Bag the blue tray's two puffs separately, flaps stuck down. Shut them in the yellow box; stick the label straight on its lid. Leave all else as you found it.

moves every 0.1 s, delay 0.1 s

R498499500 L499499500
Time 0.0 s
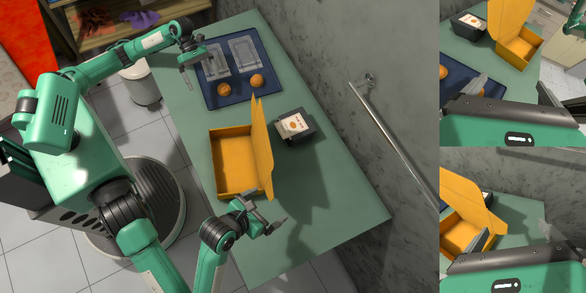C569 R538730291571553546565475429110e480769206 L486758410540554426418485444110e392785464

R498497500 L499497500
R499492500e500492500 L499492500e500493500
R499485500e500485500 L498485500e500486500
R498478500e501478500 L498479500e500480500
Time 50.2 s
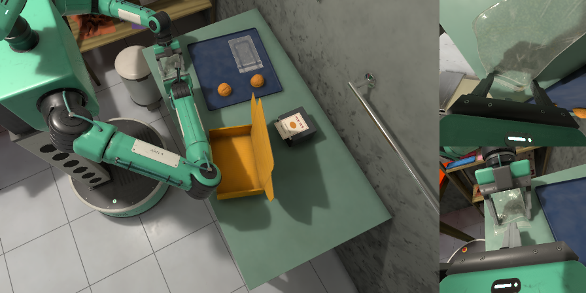C569 R451785440475556579595500530000e486732309 L447795448517583447594502533082e358765522

hold
hold
L499499499
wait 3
R495499498500501500500 L498492500500500500504
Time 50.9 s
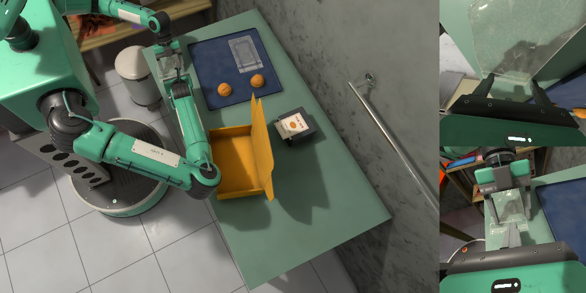C569 R451785440475556579595500530000e486732309 L447795448517583447594502533080e358766522

R491499497500502500500 L496485499500501500526
R489499497500503500500 L493487499500502500500
R490500497500503500500 L490493499500503500500
hold
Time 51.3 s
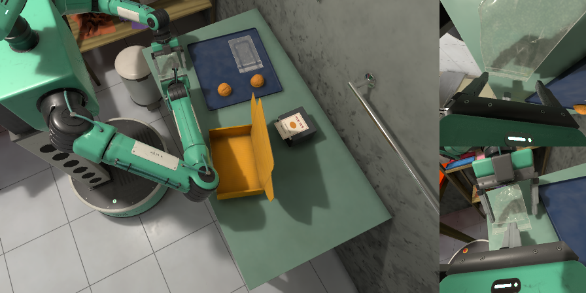C569 R448785439477556580596500528000e484736308 L446791448516583446595502531106e359764523

L497500500
L499506499
R499499499 L499512499
L499512499
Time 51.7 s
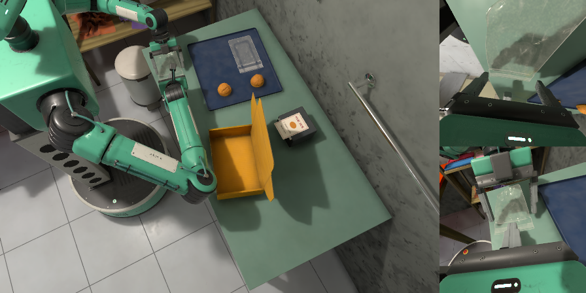C569 R447785439478556580597500526000e482738307 L444791448515583446595502530106e357764524

L499508500
L499504500
hold
hold
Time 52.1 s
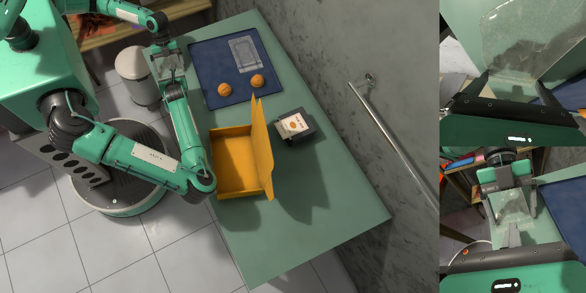C569 R447785439478556580597500526000e482738307 L444795448516583446595501530106e356765523

hold
L499501500501500500484
hold
hold
hold
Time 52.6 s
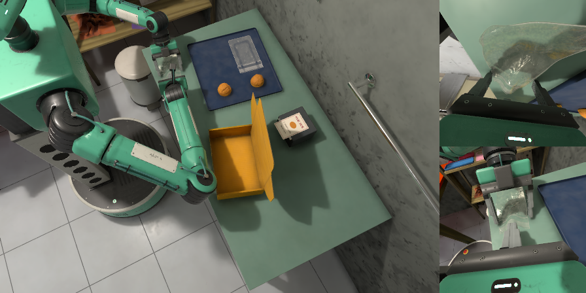C569 R447785439478556580597500526000e482738307 L444795448515583446595501530090e356765523

hold
hold
hold
hold
